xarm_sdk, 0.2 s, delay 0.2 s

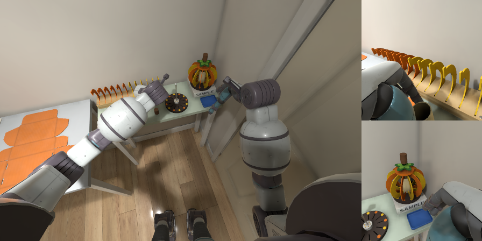R 537 -196 211, 12 46 -88, 88 -46 -12, 119, tips 21 -14 152, 30 130 154, 6 130 155. L 674 143 84, 32 -11 -94, -42 -91 -4, 18, tips 21 -30 153, 23 -85 155, 9 -53 89. Base. Camera 115 -4 758, 51 -3 -86, -6 -100 0
right.set_servo_cartesian([537.1, -195.8, 211.4, -172.3, -27.5, 58.6])
right.set_gripper_position(850)
right.move_thumb(21.3, -13.6, 151.9)
right.move_index(29.9, 129.6, 153.6)
right.move_middle(5.7, 130.3, 154.5)
left.set_servo_cartesian([674.2, 142.5, 84.4, -177.8, -19.7, -25.7])
left.set_gripper_position(131)
left.move_thumb(21.4, -30.4, 153.2)
left.move_index(22.5, -85.2, 154.6)
left.move_middle(8.8, -53.1, 88.6)
base.move(0.0, 0.0, 0.0)

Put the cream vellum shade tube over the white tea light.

right.set_servo_cartesian([537.1, -195.9, 211.4, -172.3, -27.5, 58.6])
left.set_servo_cartesian([673.8, 142.4, 100.5, -177.8, -19.7, -25.7])
left.set_gripper_position(24)
left.move_thumb(21.6, -37.4, 152.5)
left.move_index(23.5, -78.6, 153.8)
left.move_middle(8.9, -53.9, 84.3)
base.move(0.1, 0.1, 0.0)
